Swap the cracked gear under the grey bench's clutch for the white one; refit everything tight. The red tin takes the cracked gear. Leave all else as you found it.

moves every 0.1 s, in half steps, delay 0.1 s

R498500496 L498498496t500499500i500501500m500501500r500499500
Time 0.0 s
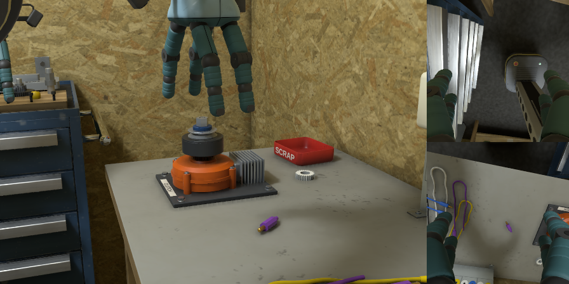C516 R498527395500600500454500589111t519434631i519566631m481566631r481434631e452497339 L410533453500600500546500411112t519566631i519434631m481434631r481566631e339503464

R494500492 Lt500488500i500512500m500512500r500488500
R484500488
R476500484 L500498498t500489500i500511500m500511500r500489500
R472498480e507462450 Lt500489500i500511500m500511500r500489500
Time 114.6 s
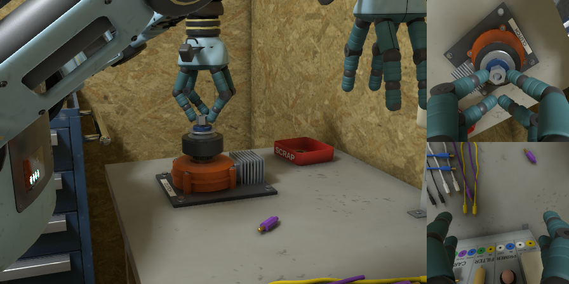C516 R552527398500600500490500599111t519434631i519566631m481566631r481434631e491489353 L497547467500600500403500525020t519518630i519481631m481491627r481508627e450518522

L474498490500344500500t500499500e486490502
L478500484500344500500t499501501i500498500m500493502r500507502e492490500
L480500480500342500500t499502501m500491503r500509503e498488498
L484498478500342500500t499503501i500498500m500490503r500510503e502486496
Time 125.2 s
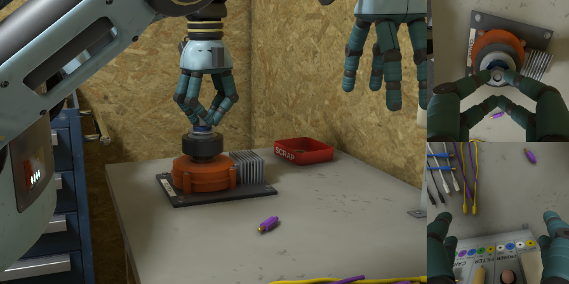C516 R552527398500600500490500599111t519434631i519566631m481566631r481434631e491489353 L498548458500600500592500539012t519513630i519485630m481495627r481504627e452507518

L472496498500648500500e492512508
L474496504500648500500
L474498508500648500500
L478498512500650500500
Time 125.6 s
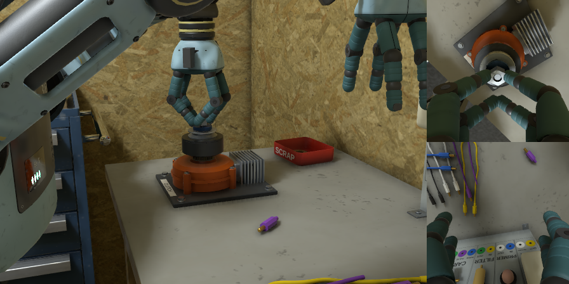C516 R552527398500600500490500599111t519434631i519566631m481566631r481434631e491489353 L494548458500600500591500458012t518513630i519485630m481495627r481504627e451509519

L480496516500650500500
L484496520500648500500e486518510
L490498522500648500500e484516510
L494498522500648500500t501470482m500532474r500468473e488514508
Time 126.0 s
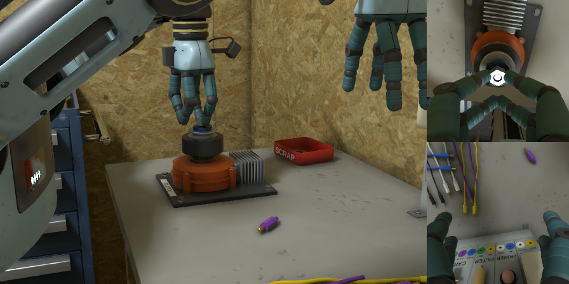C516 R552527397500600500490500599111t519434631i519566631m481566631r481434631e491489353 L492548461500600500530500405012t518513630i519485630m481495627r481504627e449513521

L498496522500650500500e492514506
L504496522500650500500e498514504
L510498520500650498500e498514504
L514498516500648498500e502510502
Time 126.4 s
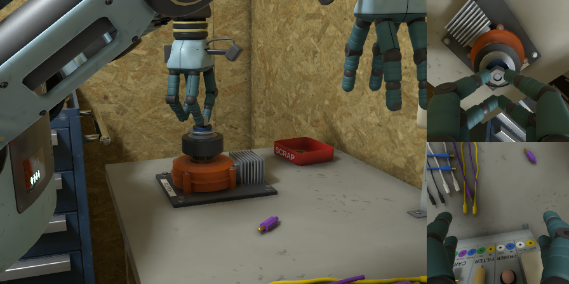C516 R552527397500600500490500599111t519434631i519566631m481566631r481434631e491489353 L492548465500600500450500413012t520513630i519485631m481495627r481504627e448515522

L516498512500648498500i500543467m500532475r500468474
L520496508500648500500
L522496504500650500500t499471483
L522496498500650500500
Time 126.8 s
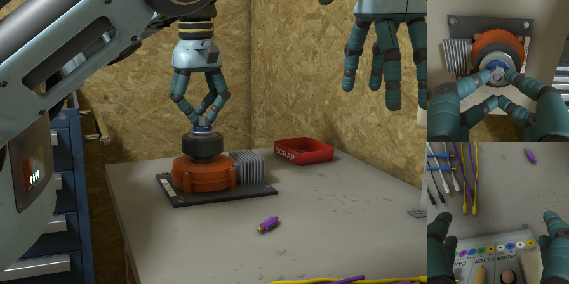C516 R552527397500600500490500599111t519434631i519566631m481566631r481434631e491489353 L495548467500600500402500478012t520513630i519485631m481495627r481504627e448517522

L520496494500642500500i500543468m500531475r500469475e522500492
L514498494500604500500
hold
hold
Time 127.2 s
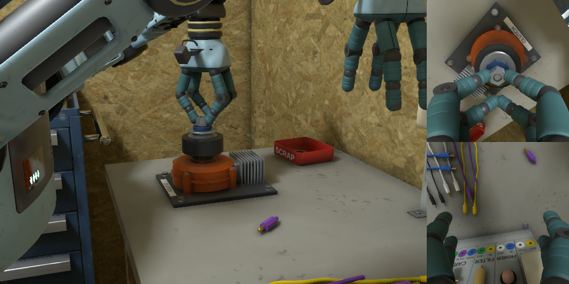C516 R552527397500600500490500599111t519434631i519566631m481566631r481434631e491489353 L498548466500600500415500553012t519513630i519485631m481495627r481505627e451518521

hold
Lt500472484i500542469m500531476r500469476
hold
Lt500485493i500524488m500517490r500483490
Lt499500500i500500501m500499500r500500499
L494496502500472500500t500502500i500498500m500498500r500502500
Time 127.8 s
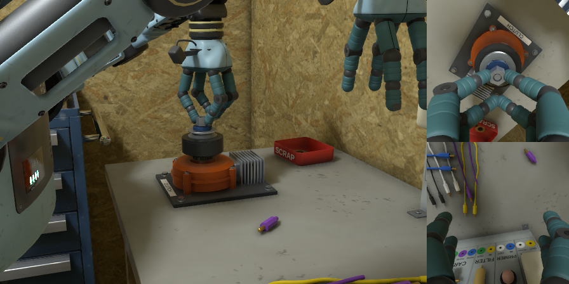C516 R552527397500600500490500599111t519434631i519566631m481566631r481434631e491489354 L499548466500600500421500561012t519513630i519485631m481495627r481505627e452518521

L488496504500426500500t500504500i500496500m500496500r500504500
L480498504500384500500t500506500i500494499m500492501r500509501
L476498502500358500500t500507500i500494499m500489502r500511502
L474500498500348500500t500504501i500497500m500489503r500511503e482494504
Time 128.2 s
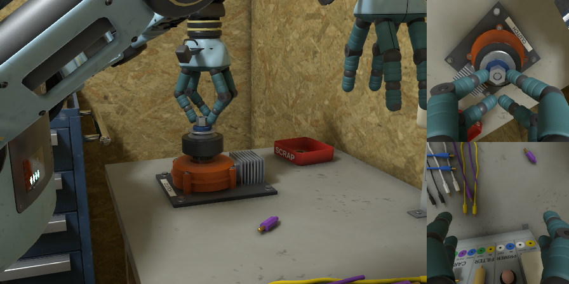C516 R552527398500600500490500599111t519434631i519566631m481566631r481434631e491489354 L497548467500600500406500535021t519518630i519481631m481491627r481509627e450518522

L474500492500344500500m500492503r500508503e484490502
L476498488500342500500m500495502r500505502e488486500
L478498484500342500500m500497501r500503501
L482498480500342500500
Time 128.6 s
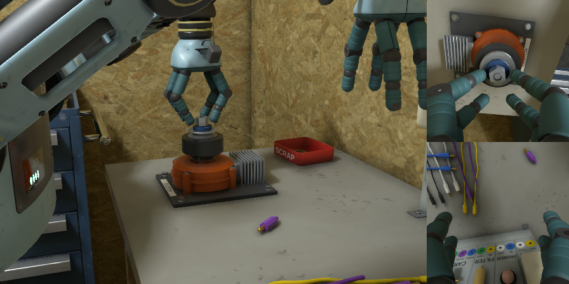C516 R552527397500600500490500599111t519434631i519566631m481566631r481434631e491489354 L494548467500600500412500452028t519522631i519478631m481480631r481520631e448517523

L486500476500342500500m500498500
L492498474500344500500r500501500e510482492
L496498472500344500500e512478490
L502498474500344502500e514476488
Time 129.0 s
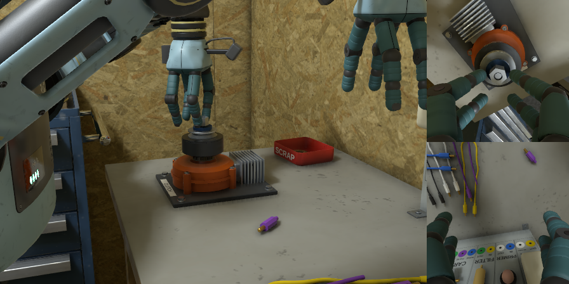C516 R552527397500600500490500599111t519434631i519566631m481566631r481434631e491489353 L491548463500600500480500402028t519522631i519478631m481478631r481521631e448515522

L506498474500342500500e516478488
L512498478500342500500e516480488
L516498482500342500500e516480488
L520500486500344500500e514480488
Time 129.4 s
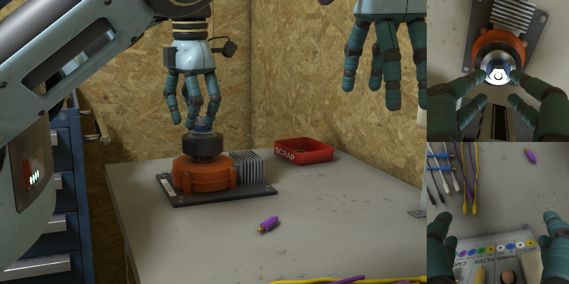C516 R552527397500600500490500599111t519434631i519566631m481566631r481434631e491489354 L493548459500600500571500429028t519522631i519478631m481478631r481522631e451510520

L522500490500344500500e512480488
L522500496500344500500e508482490
L522498500500342500500e504484492
L520498506502342500500e502486494
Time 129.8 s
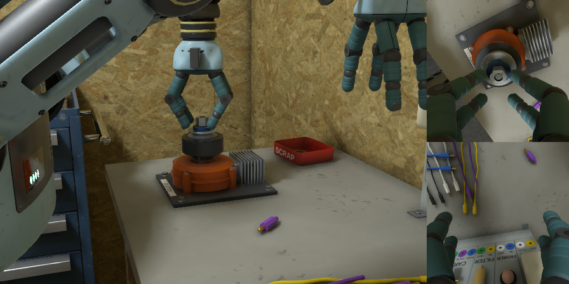C516 R552527397500600500490500599111t519434631i519566631m481566631r481434631e491489353 L496548458499600500600501497028t519522631i519478631m481478631r481522631e452508518

L518498510502342500500e498488496
L516498514502344500500e494488498
L512498518500344498500e490492500
L508498516500370498500e490496502
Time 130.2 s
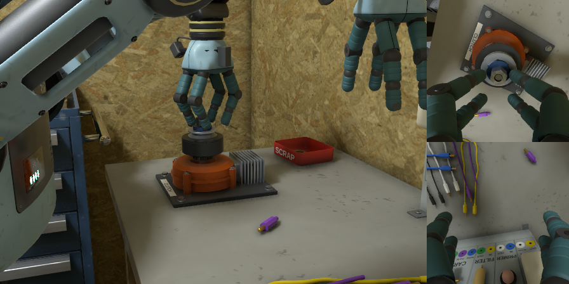C516 R552527397500600500490500599111t519434631i519566631m481566631r481434631e491489353 L499548460499600500566501575028t519522631i519478631m481478631r481522631e451506518

L504498512500416500500e494498502
L500498504500460500500
hold
hold
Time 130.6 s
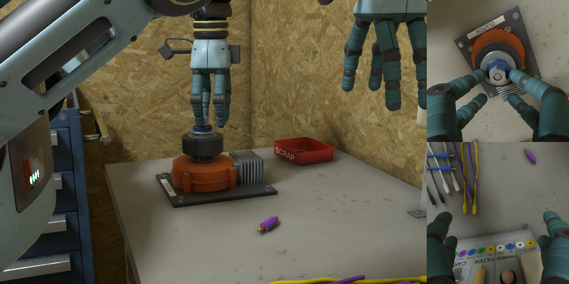C516 R552527398500600500490500599111t519434631i519566631m481566631r481434631e491489353 L501548462500600499514501599028t519522631i519478631m481478631r481522631e450505518

L498500498
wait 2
L498498500500494500500t500489500i500512500m500511500r500489500
L498498500500488500500
L498498500502482500500t500496500i500503500m500504500r500497500
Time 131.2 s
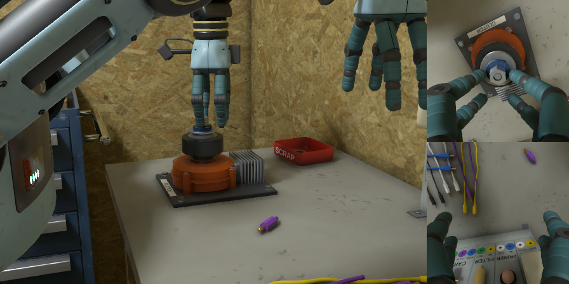C516 R552527397500600500490500599111t519434631i519566631m481566631r481434631e491489353 L501548462500600499513501599025t519520631i519479631m481479631r481520631e450505518

L498500500502482500500t500488494i500519491m500518492r500482492
L498500500t500473483i500540472m500536474r500464474
L498498498500502500500t500462471i500550450m500547453r500453453
L496498490500544500500i500550450m500539459r500461458
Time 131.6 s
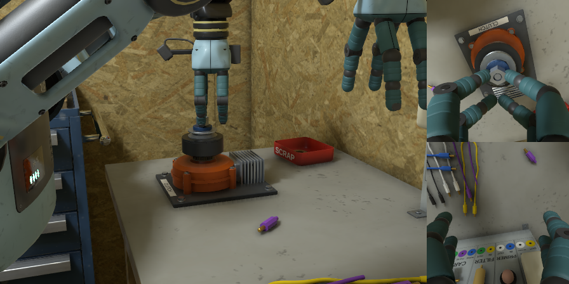C516 R552527397500600500490500599111t519434631i519566631m481566631r481434631e491489353 L501548462500600500504500600013t519514630i519485631m481495627r481505627e450505518

L494496482500588500500t500463472i500551449m500539459r500460458
L490496478500624500500e512502496
L486496476500642500500e512502496
L482496478500650500500e510506498
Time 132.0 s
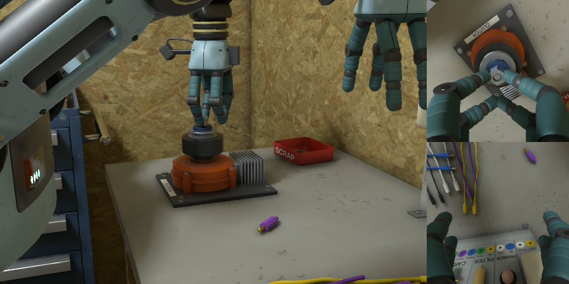C516 R552527398500600500490500599111t519434631i519566631m481566631r481434631e491489353 L500548461500600500539500592011t519513629i519485631m481495626r481504626e451506518

L478496482500652500500e508508500
L474496486500652500500e504512504
L472496490500650500500e500514506
L472496496500650500500e498516508
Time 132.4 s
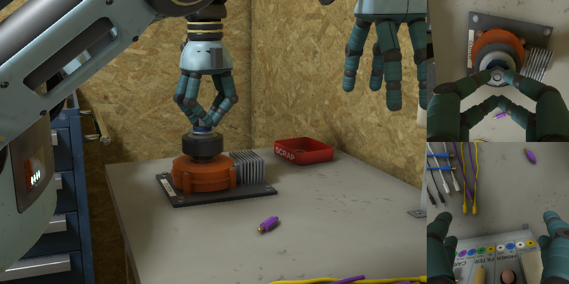C516 R552527397500600500490500599111t519434631i519566631m481566631r481434631e491489353 L498548458500600500594500533011t519513630i519485630m481495626r481504626e452507518

L472496502500652500500e494516508
L472496506500652500500
L474498512500652498500
L478498516500652498500
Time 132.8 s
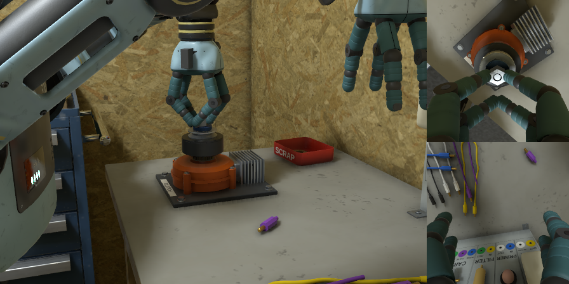C516 R552527397500600500490500599111t519434631i519566631m481566631r481434631e491489353 L494548458499600500588500452011t519513630i519486630m481495626r481504626e451510519

L482496520500650498500
L488496522500650500500e488516508
L492496524502650500500e488514508
L498496524500652500500e490512506
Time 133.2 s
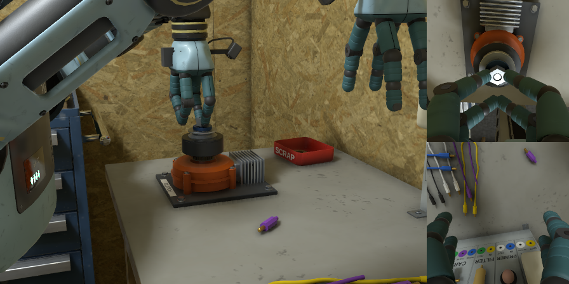C516 R552527397500600500490500599111t519434631i519566631m481566631r481434631e491489353 L492548461500600500524500403011t519513630i519486630m481495626r481504626e449514521

L502498522500648498500e492514506
L506496520500632500500
L506496516500612500500
L506496510500586500500
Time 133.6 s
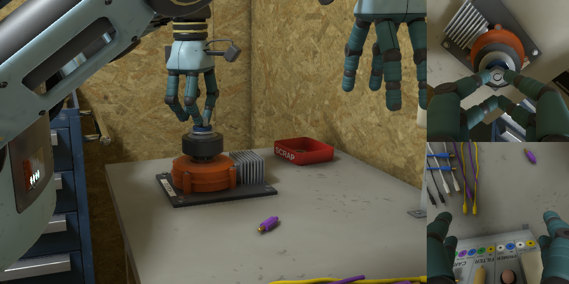C516 R552527397500600500490500599111t519434631i519566631m481566631r481434631e491489353 L492548465500600500446500416011t519513629i519485630m481495626r481504626e447516522

L506496508500566498500
L502496504500542498500t498464474i500550448r500461459
hold
hold
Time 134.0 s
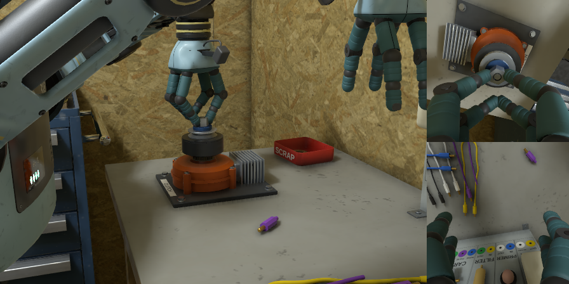C516 R552527397500600500490500599111t519434631i519566631m481566631r481434631e491489353 L493548466500600500416500445011t520513629i519485630m481495626r481504626e448517523

L498496500
hold
hold
L500496502500516500500
L502496502500528500500
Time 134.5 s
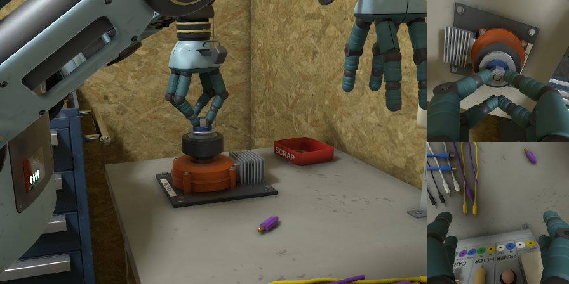C516 R552527397500600500490500599111t519434631i519566631m481566631r481434631e491489353 L493548466500600500415501448011t519513630i519485630m481495626r481504626e448517523

L502496502500528500500
hold
hold
hold
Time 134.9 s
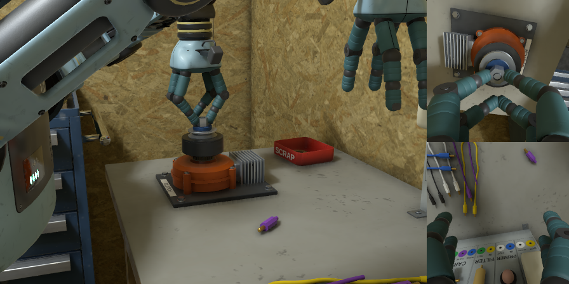C516 R552527397500600500490500599111t519434631i519566631m481566631r481434631e491489353 L494548467500600501409500458012t519513630i519485631m481495626r481504626e448517523

hold
Lt499470482i501544464m500533472r500467471
Lt500489496i500518492m500513493r500487493
Lt500501500i500499500m500499500r500501500
Lt499503500i500497500m500497500r500503500
L498484498t499504500i500495500m500495500r500504500
L498468498500502500500t499517500i500483500m500480503r500520503
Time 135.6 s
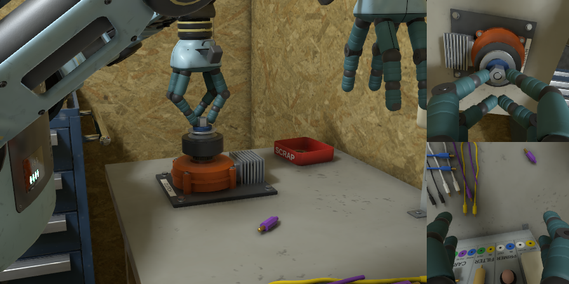C516 R552527397500600500490500599111t519434631i519566631m481566631r481434631e491489353 L494548467500600500409500459018t520517630i519482631m481493627r481507627e448517523

L498440498t499533499i500471499m500467504r500534504
L498414498t499538500i500464500m500457504r500544504e514464486
L498398498t499532501i500464500m500456502r500544502
L498392498t500521500r500531500e512444478
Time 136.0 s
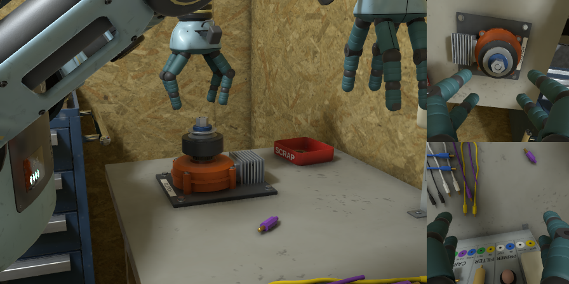C516 R552527398500600500490500599111t519434631i519566631m481566631r481434631e491489353 L494538467500600500408500460081t519551631i519454632m481459632r481541632e449515521

L498410496r500518498e504444478
L498432498e494448482
L498460498m500497499
hold
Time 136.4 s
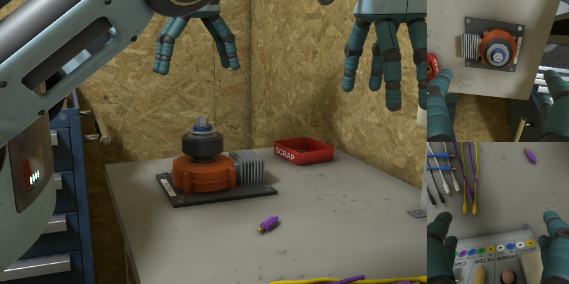C516 R552527397500600500490500599111t519434631i519566631m481566631r481434631e491489353 L494525467500600500408500460112t519566631i519434631m481435632r481565631e450506518

L498492498
hold
hold
hold
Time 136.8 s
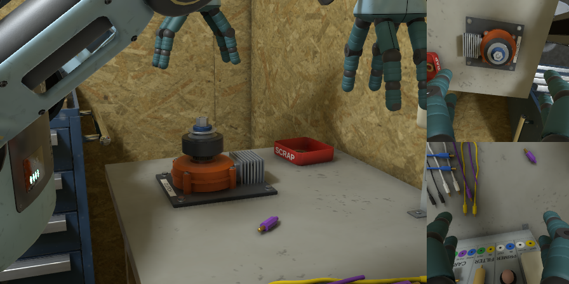C516 R552527398500600500490500599111t519434631i519566631m481566631r481434631e491489353 L494523467500600500408500460112t519566631i519434631m481434631r481566631e450504518

hold
hold
hold
hold
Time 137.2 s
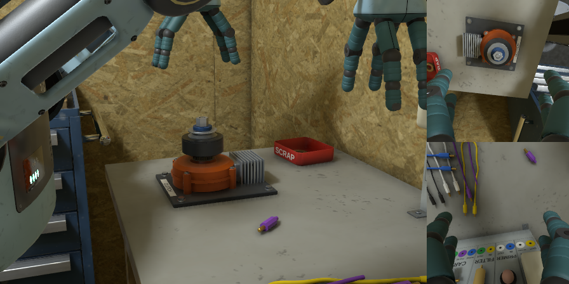C516 R552527397500600500490500599111t519434631i519566631m481566631r481434631e491489353 L494523467500600500408500460112t519566631i519434631m481434631r481566631e450504518

hold
hold
hold
hold
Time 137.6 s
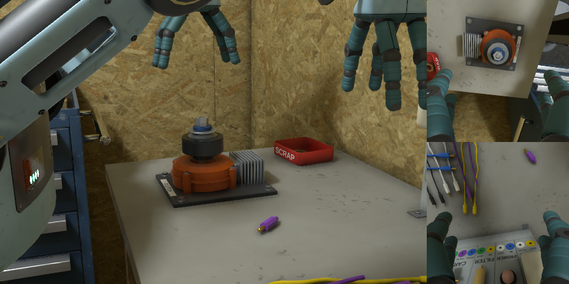C516 R552527397500600500490500599111t519434631i519566631m481566631r481434631e491489353 L494523467500600500408500460112t519566631i519434631m481434631r481566631e450504518

done
